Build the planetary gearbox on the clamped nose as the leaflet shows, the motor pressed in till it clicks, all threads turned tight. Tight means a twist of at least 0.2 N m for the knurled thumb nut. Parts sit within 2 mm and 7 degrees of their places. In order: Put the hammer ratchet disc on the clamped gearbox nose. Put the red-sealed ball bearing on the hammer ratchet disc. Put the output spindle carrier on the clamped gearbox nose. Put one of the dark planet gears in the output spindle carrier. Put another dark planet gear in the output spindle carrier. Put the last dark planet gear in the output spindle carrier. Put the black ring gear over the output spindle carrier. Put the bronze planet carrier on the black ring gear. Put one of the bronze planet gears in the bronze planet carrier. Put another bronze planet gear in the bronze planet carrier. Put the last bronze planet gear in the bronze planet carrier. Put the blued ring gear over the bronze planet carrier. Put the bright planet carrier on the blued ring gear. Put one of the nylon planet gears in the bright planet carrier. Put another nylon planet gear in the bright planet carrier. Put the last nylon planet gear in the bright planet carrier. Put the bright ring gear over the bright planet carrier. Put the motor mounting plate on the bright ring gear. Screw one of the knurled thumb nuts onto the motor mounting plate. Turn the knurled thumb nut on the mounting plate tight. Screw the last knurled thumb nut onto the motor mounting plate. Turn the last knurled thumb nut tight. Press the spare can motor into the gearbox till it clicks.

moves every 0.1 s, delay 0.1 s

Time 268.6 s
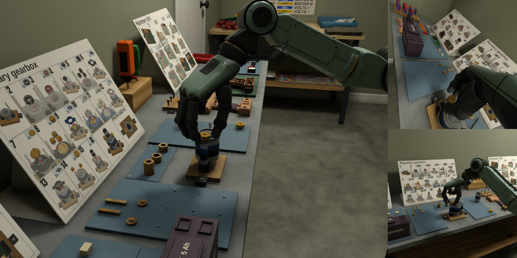C525 R506583423499600501410500457027t519533649i531579650m509580650r487549580e613554442

Rm500499500
Rt500503500i500497500m500496500
Rt500505500i500496500m500495500
Ri500496500m500494500
Rt500504500i500496500m500499499
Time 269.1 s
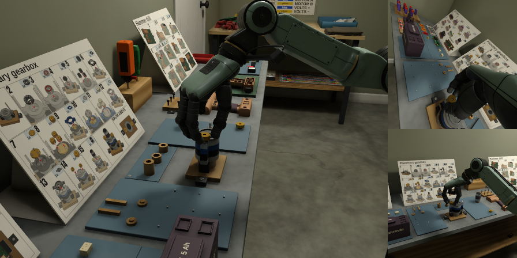C525 R506583423500600500410500457020t520537649i531576650m509576650r487549580e612554442

Rt500499500i500496500
R500500500i500495500
Ri500495500
Ri500495500
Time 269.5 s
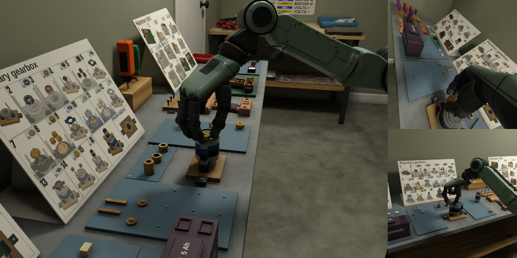C525 R506583423500600500410500457018t520536649i531571650m509576650r487549580e612554442

Ri500495500
Rt501508498i499497499m499497499r500500499
Rt501517495i498494497m499493497r500500496
Rt502519494i498493496m499491497
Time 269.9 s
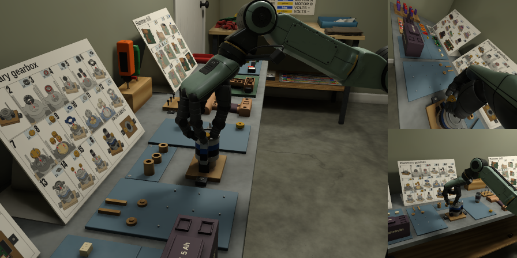C525 R506583423500600500410500457014t520538648i531567650m508576649r487549579e612554442

R500499501500505500500t502521493i498491496m500490496r500500496
R499499501500513500500t502524492i498491496m500488495r500500497
R498499501500518500500t503527490i498489496m499486494r500500497
R498499502500519500500t504530487i497488495m499484493r500500497
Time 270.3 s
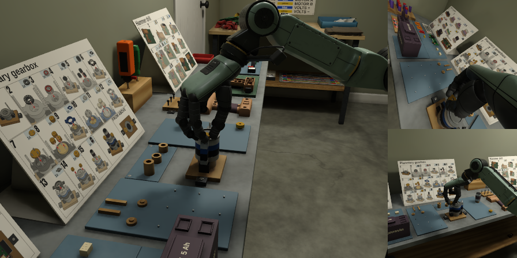C525 R506583423500600500405500469011t519540648i530564648m508576649r487549574e614555441

R498499503500520500500t506534485i497488495m499482492r500501497
R498500503500520500500i497490495m499481491r500501497
R498499504500520500500t506534485i497488495m498479491r500501497
R499499505501520500500r500501497
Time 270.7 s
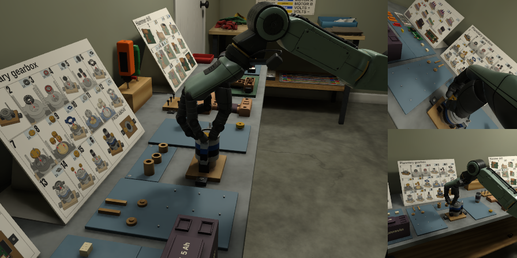C525 R506583422500600499400500497009t518541647i530563648m508576649r487550570e616555440

R499500505501520500500
R500500506501520500500r500502499
R500500507501520500500
R501500507500520499500
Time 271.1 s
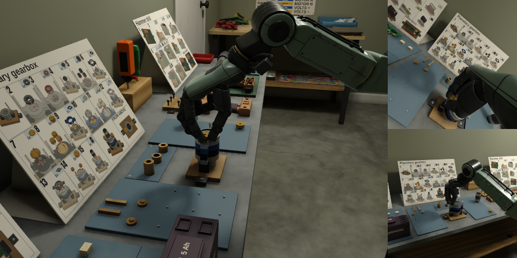C525 R505583422500600500403500525009t517541647i529562648m507576650r487552568e615555438

R502500508500516499500i498490496m500478490
R502500508
hold
hold
